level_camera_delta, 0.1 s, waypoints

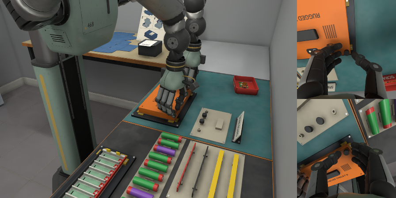R 79 412 645, -1 100 -1, -76 -1 -65, 26, tips 0 -23 145, 23 20 146, 0 21 147, -23 20 147. L 162 411 825, -2 100 -2, 59 2 81, 25, tips 0 22 144, 23 -20 146, 0 -21 147, -23 -20 146. Base. Camera 467, -1 50 86, 100 1 0

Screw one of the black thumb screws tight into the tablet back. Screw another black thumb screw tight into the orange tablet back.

R500499500500467500499t500500500i500499500m500500500r500500500 L499499499500467500500t500500500i500500499m500499500r500501499 B499500500
